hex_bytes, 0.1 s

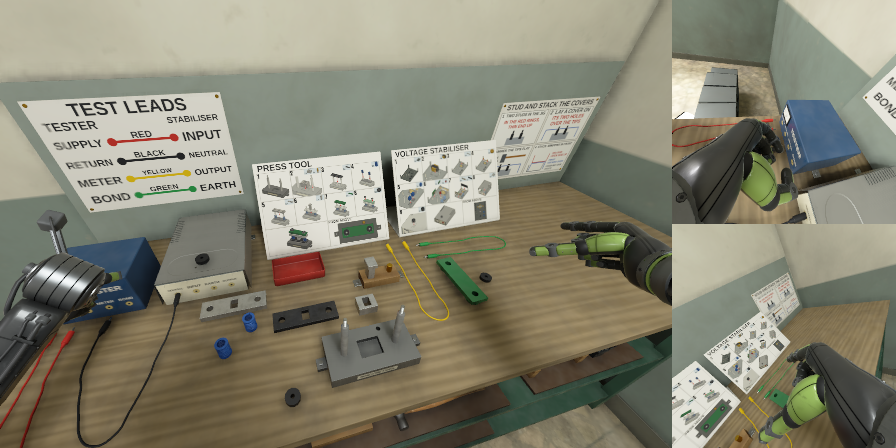R 372 289 352, -50 50 71, 82 1 57, 72, tips 15 -12 123, 15 106 124, 6 43 74, -10 40 66, -21 39 60. L -484 427 374, -5 67 74, 94 -23 27, 13, tips 17 -27 106, 17 -67 108, 7 -43 74, -10 -40 66, -21 -39 59. Base. Camera 603, 0 59 81, 100 0 0

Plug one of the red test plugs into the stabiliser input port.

8047F67FC80080080042380080080080080080080080080080080080080080080080F6CF7B682B80F84ADCD800800800800800800800800800800800800800800800800800800
